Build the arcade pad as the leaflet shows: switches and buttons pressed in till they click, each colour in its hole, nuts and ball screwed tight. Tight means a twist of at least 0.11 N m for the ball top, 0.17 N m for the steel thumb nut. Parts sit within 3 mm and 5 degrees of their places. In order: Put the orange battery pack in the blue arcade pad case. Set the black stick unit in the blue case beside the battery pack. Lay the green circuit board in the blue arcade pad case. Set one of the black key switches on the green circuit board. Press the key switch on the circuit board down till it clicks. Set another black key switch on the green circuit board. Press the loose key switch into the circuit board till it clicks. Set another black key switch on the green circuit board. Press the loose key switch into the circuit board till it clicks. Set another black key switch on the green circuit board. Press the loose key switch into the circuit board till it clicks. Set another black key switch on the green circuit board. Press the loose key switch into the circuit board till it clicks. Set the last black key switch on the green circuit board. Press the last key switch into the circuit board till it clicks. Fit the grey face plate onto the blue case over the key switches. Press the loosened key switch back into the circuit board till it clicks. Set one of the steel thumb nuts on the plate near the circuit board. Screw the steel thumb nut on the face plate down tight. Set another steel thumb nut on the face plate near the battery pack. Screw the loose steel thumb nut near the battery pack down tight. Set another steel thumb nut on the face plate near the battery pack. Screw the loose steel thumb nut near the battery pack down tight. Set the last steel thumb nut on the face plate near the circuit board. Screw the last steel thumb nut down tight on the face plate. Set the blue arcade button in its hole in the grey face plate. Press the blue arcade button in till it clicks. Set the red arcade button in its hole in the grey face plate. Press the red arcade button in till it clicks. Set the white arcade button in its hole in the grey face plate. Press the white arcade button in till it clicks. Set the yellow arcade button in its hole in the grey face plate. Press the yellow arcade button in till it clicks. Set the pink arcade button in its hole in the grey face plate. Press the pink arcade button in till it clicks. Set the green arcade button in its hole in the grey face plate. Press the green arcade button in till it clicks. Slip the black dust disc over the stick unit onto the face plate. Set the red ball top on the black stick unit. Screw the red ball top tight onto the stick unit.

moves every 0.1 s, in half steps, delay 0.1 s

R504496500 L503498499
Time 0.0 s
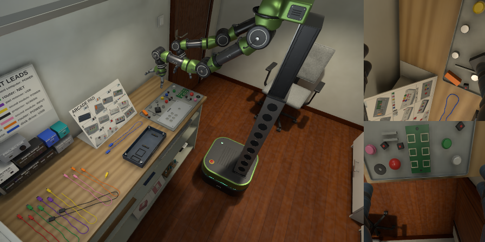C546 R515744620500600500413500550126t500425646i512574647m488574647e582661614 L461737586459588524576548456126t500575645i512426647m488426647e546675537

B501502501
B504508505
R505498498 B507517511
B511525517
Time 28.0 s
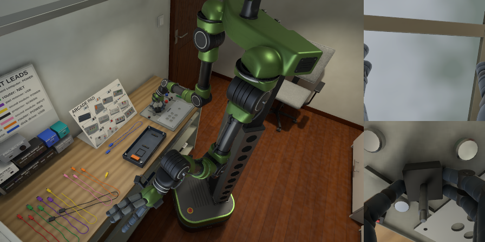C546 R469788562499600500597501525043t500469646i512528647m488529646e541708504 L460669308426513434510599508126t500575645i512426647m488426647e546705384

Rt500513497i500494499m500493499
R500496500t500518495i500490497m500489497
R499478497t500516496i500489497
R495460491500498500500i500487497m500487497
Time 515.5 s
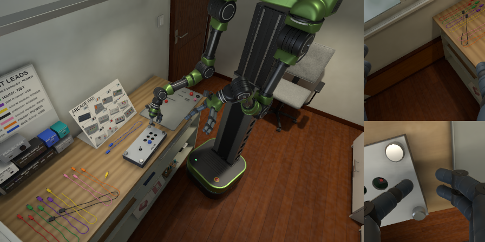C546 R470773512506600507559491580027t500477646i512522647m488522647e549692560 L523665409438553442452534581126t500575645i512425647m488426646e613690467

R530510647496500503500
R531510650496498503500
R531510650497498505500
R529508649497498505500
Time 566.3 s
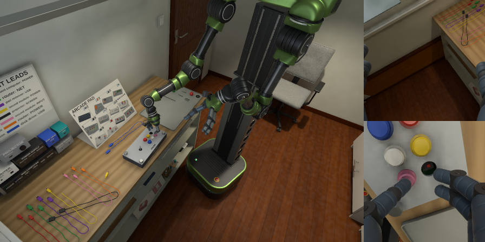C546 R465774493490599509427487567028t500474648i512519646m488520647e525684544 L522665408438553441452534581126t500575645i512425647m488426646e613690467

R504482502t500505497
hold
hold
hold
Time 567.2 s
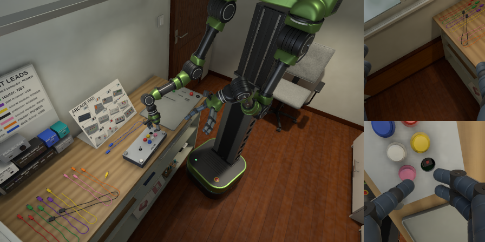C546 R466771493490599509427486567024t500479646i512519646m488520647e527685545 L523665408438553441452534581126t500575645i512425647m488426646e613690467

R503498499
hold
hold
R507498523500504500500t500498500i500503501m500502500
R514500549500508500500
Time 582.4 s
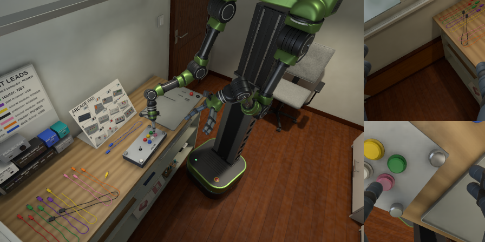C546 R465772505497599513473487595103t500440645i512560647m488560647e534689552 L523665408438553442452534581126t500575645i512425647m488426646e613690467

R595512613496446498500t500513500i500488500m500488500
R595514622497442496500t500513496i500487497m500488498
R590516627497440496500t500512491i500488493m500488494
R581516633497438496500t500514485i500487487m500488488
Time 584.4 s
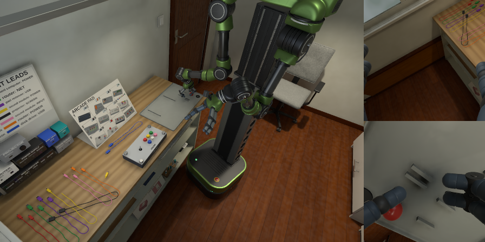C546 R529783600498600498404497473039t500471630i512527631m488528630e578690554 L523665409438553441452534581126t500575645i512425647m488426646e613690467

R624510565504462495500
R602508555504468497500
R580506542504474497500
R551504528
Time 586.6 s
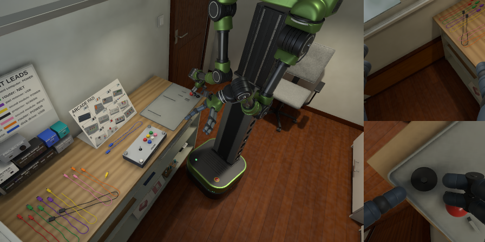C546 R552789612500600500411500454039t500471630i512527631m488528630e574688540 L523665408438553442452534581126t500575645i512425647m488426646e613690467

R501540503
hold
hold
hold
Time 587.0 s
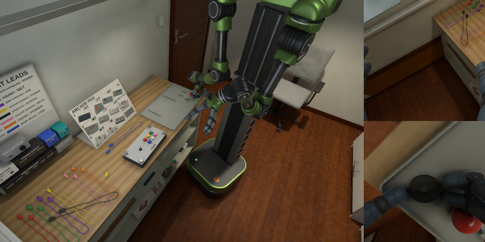C546 R552794612500600500409500458039t500472629i512527631m488528630e572689544 L523665409438553441452534581126t500575645i512425647m488426646e613690467

hold
hold
Rt500504500i500496500m500496500
Rt500505500i500495500m500495500
Ri500495500
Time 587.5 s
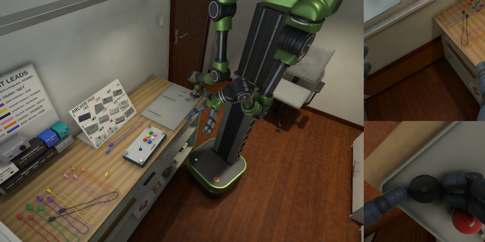C546 R552794613500600500409501458036t500473629i512526631m488526630e572689544 L523665408438553441452534581126t500575645i512425647m488426646e613690467

Rt500504500i500495499m500495500
Rt500504501i500495500m500495501
Rt500504500i500495500m500495500
Rt500504500i500495500m500498500
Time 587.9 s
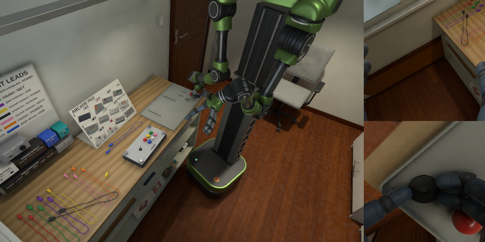C546 R552794613500600500409500458025t500478629i512520631m488521631e572689544 L523665408438553441452534581126t500575645i512425647m488426646e613690467

Rt500505500i500495500m500500499
Rt500500501i500499499m500499499
Rt500502499i500498498m500497499
R500500500t500503498i500496497m500496498
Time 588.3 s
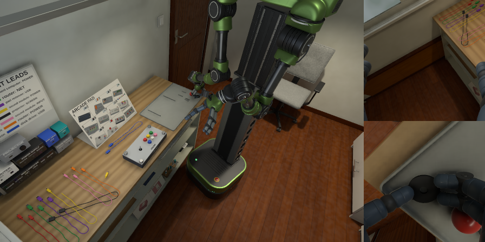C546 R552794612500600500409500458023t500480630i512519631m488521631e572689544 L523665408438553441452534581126t500575645i512425647m488426646e613690467

R500482500i500497498m500496499
R495458497500504500500
R473432492500512500500
R444418482500522500500
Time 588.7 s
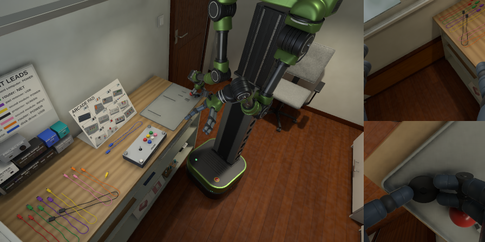C546 R552791612500600500409501459023t500479629i512518630m488521631e572689543 L523665409438553441452534581126t500575645i512425647m488426646e613690467

R409428472500534500500
R381446461498544499500
R362464455500550500500
R356472449500554504500
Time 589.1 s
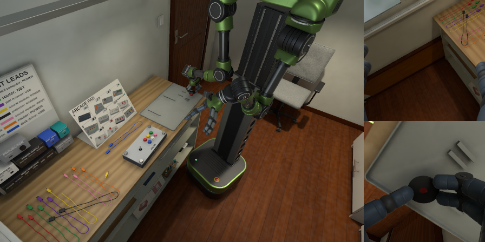C546 R538780608501600501403501476023t500479629i512518630m488521631e577689547 L523665408438553441452534581126t500575645i512425647m488426646e613690467

R357474441501556512500
R363474430501560521500
R375472414501562527500
R391470399497564530500
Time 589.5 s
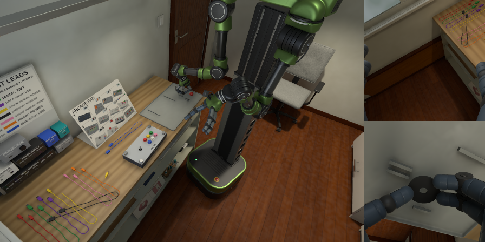C546 R515776598495600504400495506023t500479629i512518630m488521631e573692558 L522665409438553441452534581126t500575645i512425647m488426646e613690467

R412470381489566523500
R430470367482566514500
R450472357478564500500i500499500
R466472351476562491500
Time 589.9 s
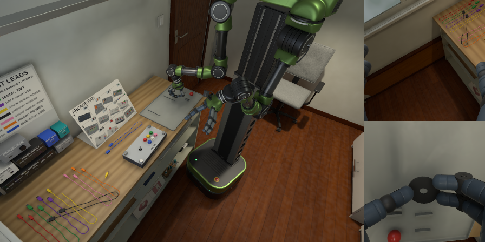C546 R501772580485599504410485540022t500479629i512517630m488521631e573692561 L523665408438553441452534581126t500575645i512425647m488426646e613690467

R477472348476562480500
R485472345479562475500
R482470346482566474500
R480468347484572477500
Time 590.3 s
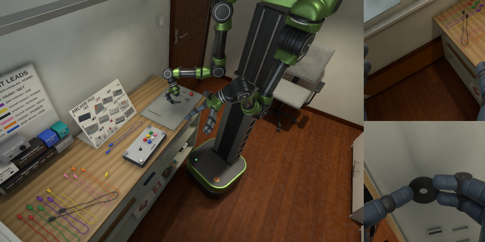C546 R497768556495600497428498569022t500479629i512517630m488521631e571692565 L523665409438553441452534581126t500575645i512425647m488426646e613690467

R475464347488582483500
R470460349489590490500
R462456351489596495500
R456456355489598499500
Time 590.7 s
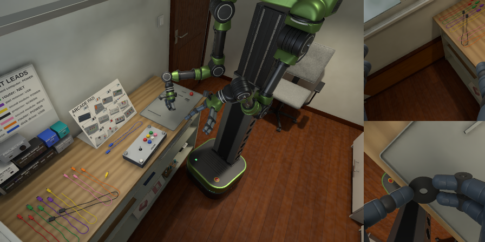C546 R493762532502600494464507593022t500479629i512517630m488521631e569692567 L523665408438553441452534581126t500575645i512425647m488426646e613690467

R446456357488598501500
R436458359489594504500
R428460362491588505500
R422462366491584505500t500504498i500500501m500496498
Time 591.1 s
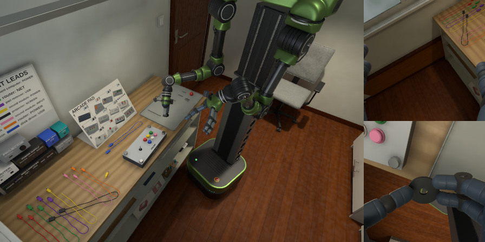C546 R484756510498600491514510599022t500479629i512517630m488521631e567693569 L523665409438553441452534581126t500575645i512425647m488426646e613690467

R421464372491578505500
R426466381492570507500
R439470400492558507500i500498499
R455474423495544506500
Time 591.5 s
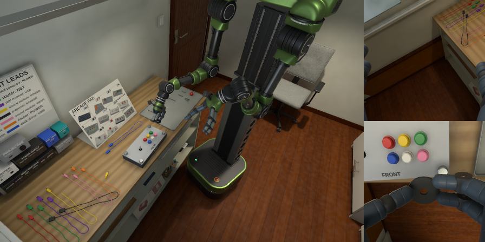C546 R472751491492599490553512584022t500480629i512517631m488521631e556693564 L523665408438553441452534581126t500575645i512425647m488426646e613690467

R471482453496528505500
hold
hold
hold
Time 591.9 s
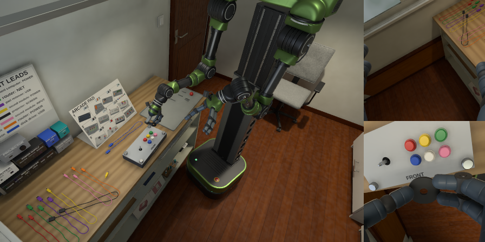C546 R467749483488599490565515575022t500480629i512517631m488521631e551692558 L523665408438553441452534581126t500575645i512425647m488426646e613690467

hold
hold
B501500500
B508503500
B519507501
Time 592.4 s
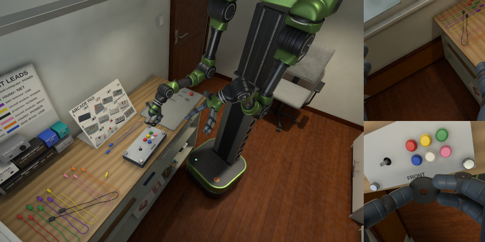C546 R467749482488599490565516574022t500480629i512517631m488521631e550692558 L523665408438553441452534581126t500575645i512425647m488426646e613690467

B527509501
B526509501
B516506501
hold
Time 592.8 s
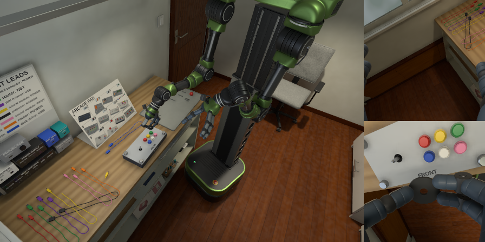C546 R462749474488599490565516575022t500480629i512517631m488521631e545692550 L518665400439553441452534581126t500575645i512425647m488426646e608690458

hold
hold
R505496509
hold
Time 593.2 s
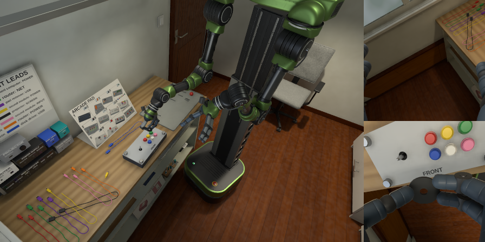C546 R462748473488599490565516575022t500480629i512517631m488521631e546692549 L518665399438552441452534581126t500575645i512425647m488426646e608690457

hold
hold
hold
hold
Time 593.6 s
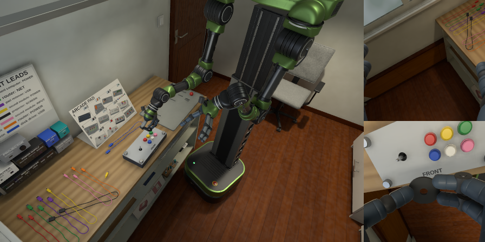C546 R461749472488599490565515575022t500480629i512517631m488521631e545692548 L517666398439553441452534581126t500575645i512425647m488426646e607690457

hold
hold
hold
hold
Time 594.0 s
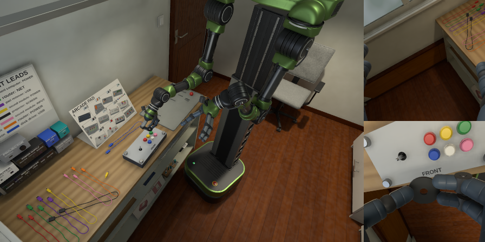C546 R462748473488599490565516575022t500480629i512517631m488521631e545692549 L518665399439553441452534581126t500575645i512425647m488426646e608690457

R500502500 L501502498
R502512501e500514500 L502512501e500512500
R504526502e500530500 L505526504e500530500
R503540504e498544499 L505540504e498544499
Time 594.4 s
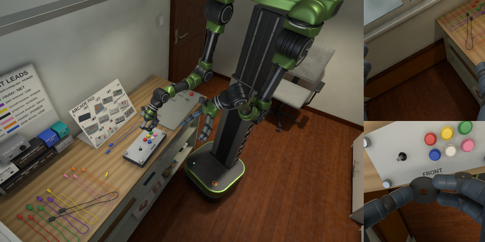C546 R462749472488599490565515575022t500480629i512517631m488521631e545692548 L517666398439553441452534581126t500575645i512425647m488426646e608690457

R504542502e498546499 L503542504e496544498
R502530501e498534499 L502530501e497532496
L500516500
hold
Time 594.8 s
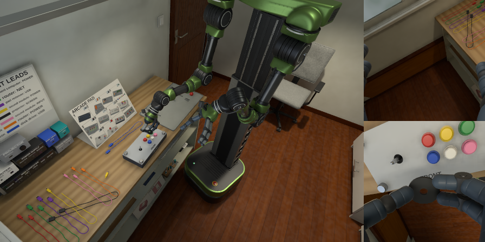C546 R462755472488599490565516575022t500480629i512517631m488521631e545699548 L518672399439553441452534581126t500575645i512425647m488426646e608697457

hold
hold
R493510492
R482522478
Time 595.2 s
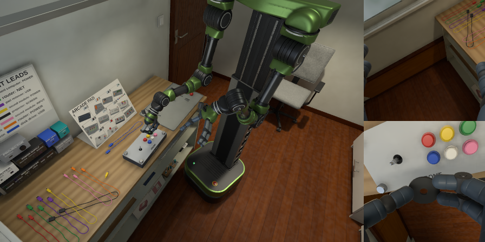C546 R462756472488599490565516575022t500480629i512517631m488521631e545700549 L518673399439553441452534581126t500575645i512425647m488426646e608698457

R469538459
R459550445
R454556438
R454556438
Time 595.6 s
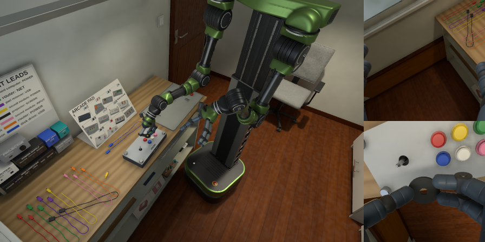C546 R458761467488599490565515575022t500480629i512517631m488521631e540699544 L518673399439553441452534581126t500575645i512425647m488426646e608698457

R460548448
R469538459498500499500
R481524475
hold
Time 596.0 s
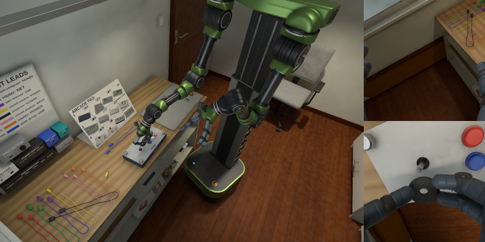C546 R451770458489599490565515575022t500480629i512517631m488521631e530695534 L518673398439553441452534581126t500575645i512425647m488426646e608698457

hold
R500498500499500502500
hold
hold
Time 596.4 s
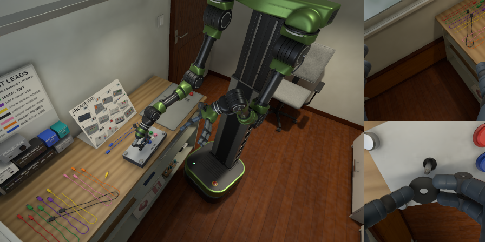C546 R450771456489599489565515575022t500480629i512517631m488521631e528694532 L518673399439553441452534581126t500575645i512425647m488426646e608698457

R495504506503500495500
R490508511508500488500
R486510516510502485500
R486512516510502485500
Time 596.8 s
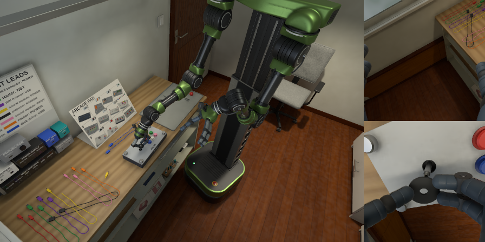C546 R449772457492599491565512575022t500480629i512517631m488521631e527693532 L518673399439553441452534581126t500575645i512425647m488426646e608698457

R490512513509502486500
R493512510505500489500
R497510507
R500508504502500496500
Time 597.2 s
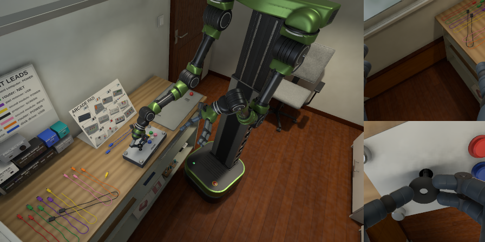C546 R447774459499600496566504575022t500480629i512517631m488521631e522691528 L518673399439553441452534581126t500575645i512425647m488426646e608698457

R501508503
R502508501
R502506501
hold
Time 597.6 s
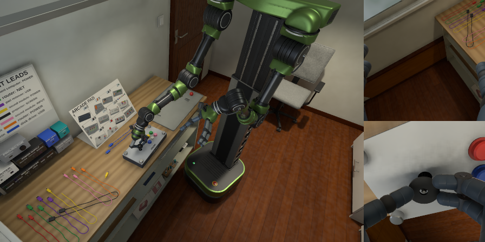C546 R447776459500600496566503575022t500480629i512517631m488521631e520690528 L518673399439553441452534581126t500575645i512425647m488426646e608698457

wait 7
R504498502
R504498502501500498500
R504500502
R502504501t500503499m500495497
R502508501
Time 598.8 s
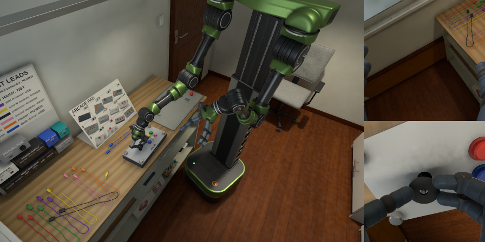C546 R447776459501600497566502575022t500480629i512517631m488521631e520690527 L518673399439553441452534581126t500575645i512425647m488426646e608698457

R502508501
R502506501
hold
hold
